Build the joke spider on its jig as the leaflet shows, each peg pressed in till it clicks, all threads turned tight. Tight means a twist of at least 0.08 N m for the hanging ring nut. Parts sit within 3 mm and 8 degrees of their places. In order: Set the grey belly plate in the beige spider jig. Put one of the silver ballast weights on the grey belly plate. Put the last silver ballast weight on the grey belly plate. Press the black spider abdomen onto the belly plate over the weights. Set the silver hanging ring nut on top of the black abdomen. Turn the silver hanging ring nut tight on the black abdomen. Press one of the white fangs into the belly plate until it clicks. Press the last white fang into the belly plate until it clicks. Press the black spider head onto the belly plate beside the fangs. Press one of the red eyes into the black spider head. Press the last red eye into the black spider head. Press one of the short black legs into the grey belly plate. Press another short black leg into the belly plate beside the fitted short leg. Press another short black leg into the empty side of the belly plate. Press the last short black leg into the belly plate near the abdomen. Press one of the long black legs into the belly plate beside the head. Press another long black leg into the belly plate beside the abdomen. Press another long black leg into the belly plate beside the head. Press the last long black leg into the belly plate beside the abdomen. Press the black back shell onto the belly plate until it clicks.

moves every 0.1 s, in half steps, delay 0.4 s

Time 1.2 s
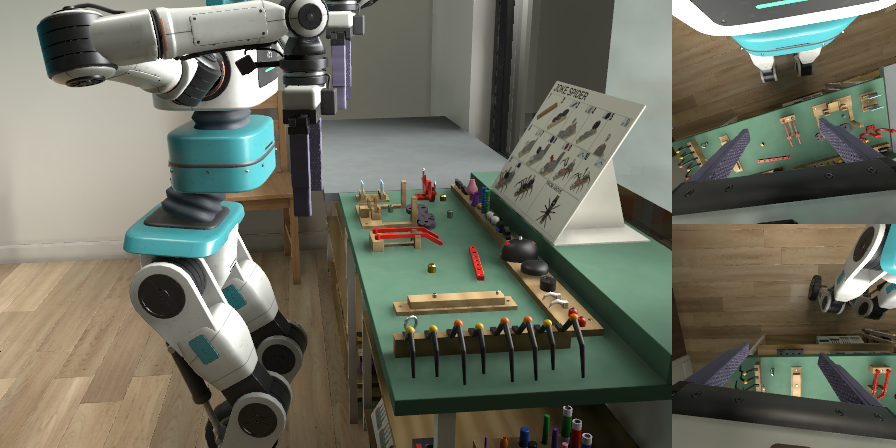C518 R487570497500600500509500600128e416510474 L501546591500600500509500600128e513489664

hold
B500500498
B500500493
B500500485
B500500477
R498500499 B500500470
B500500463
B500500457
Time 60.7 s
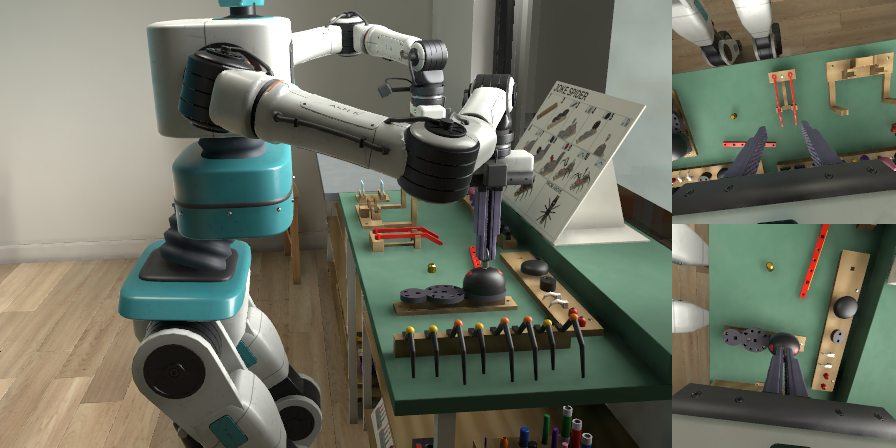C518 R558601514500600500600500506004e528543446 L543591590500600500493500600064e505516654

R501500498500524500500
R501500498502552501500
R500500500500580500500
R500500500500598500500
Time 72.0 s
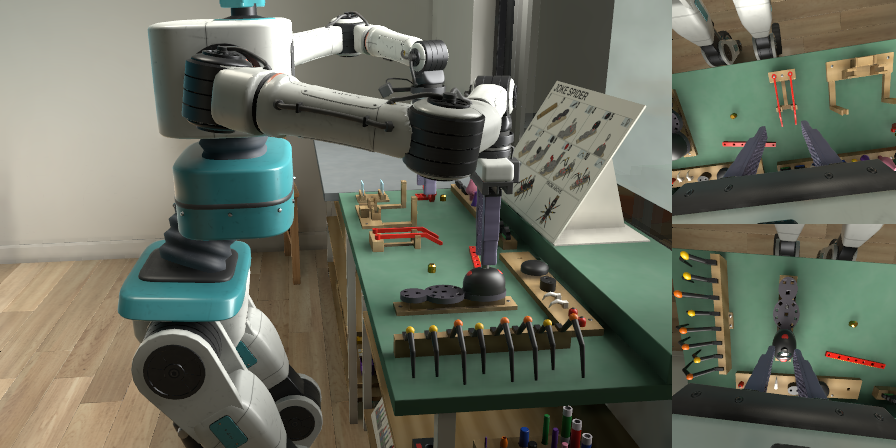C518 R559601514501600500490500600034e529536445 L543591590500600500493500600064e505516654

R500500500500462500500
hold
hold
hold
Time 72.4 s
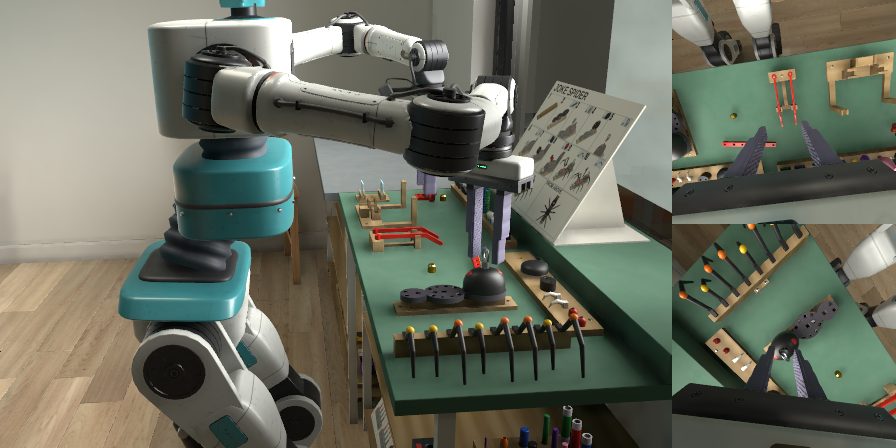C518 R559601514500600501424500565034e529535444 L543591590500600500493500600064e505516654

hold
hold
hold
hold
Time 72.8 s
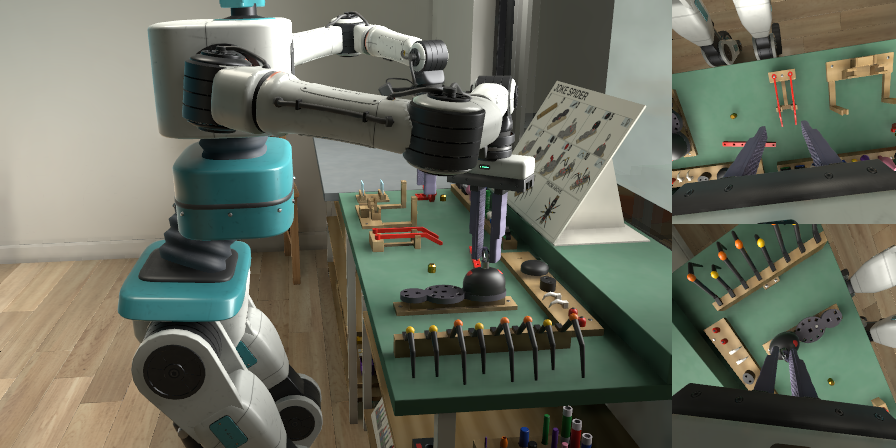C518 R559601514500600501417500556009e529535444 L543591590500600500493500600064e505516654

hold
R500500500498526499500
R500500500498556499500
R500500500498584499500
R498500499498606499500
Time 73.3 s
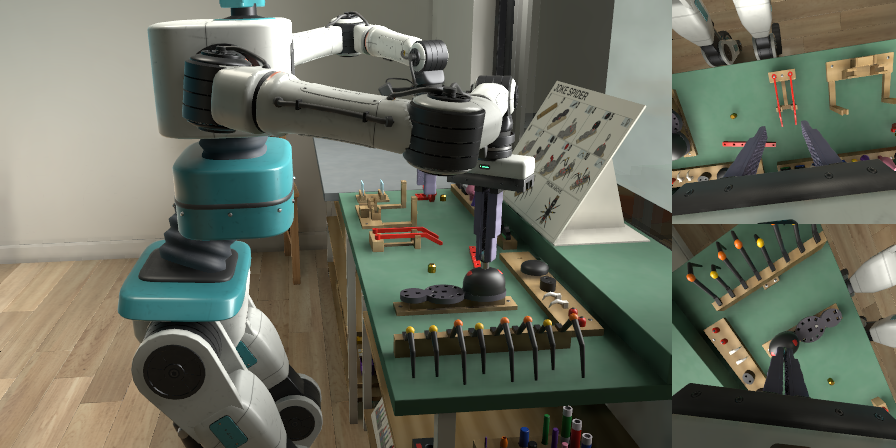C518 R559601514500600501418499557004e529535444 L543591590500600500493500600064e505516654

R498500499500616500500
R498500499500616500500
R500500500500616500500
R499500502500616500500e500500500
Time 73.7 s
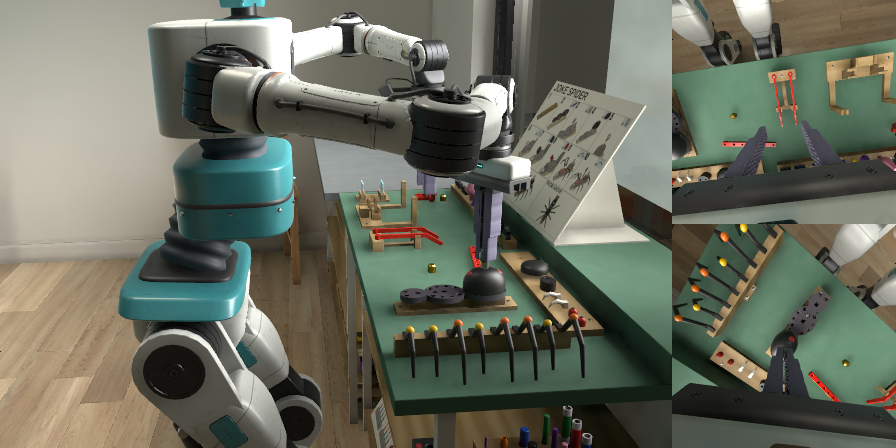C518 R558601514500600500454501589004e529535445 L543591590500600500493500600064e505516654

R499500502500616500500
R499500502500616500500
R499500502500616500500
R499500502500616500500
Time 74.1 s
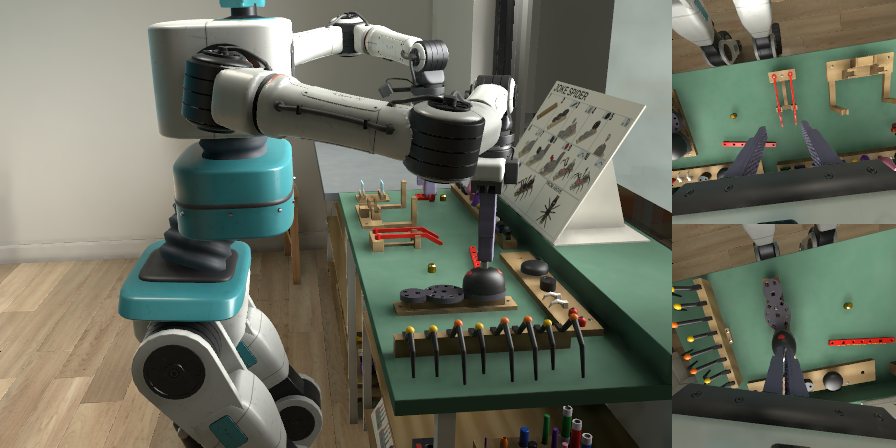C518 R558601514500600499539501592004e529537445 L543591590500600500493500600064e505516654

R499500502503616500500
R500500503503618500500
R500500503502618501500
R500500503500616500500
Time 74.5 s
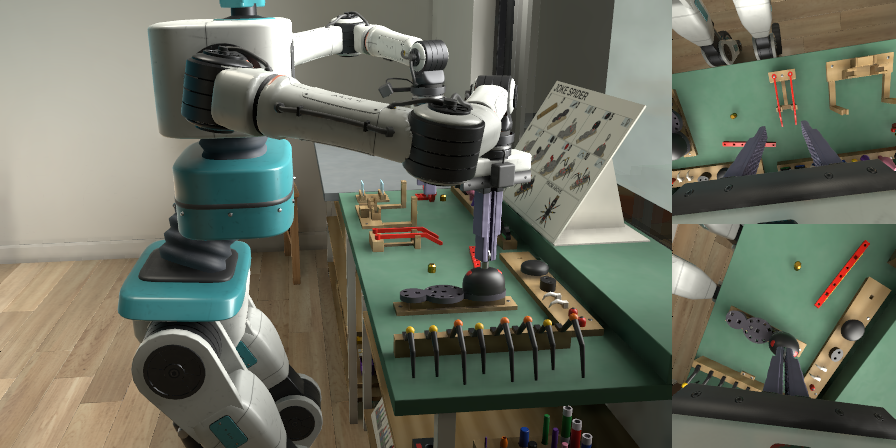C518 R558601514499600499596501529004e529538446 L543591590500600500493500600064e505516654

R502500501501616498500
R502500501501616498500
R503500502503616500500
R503500502501616498500
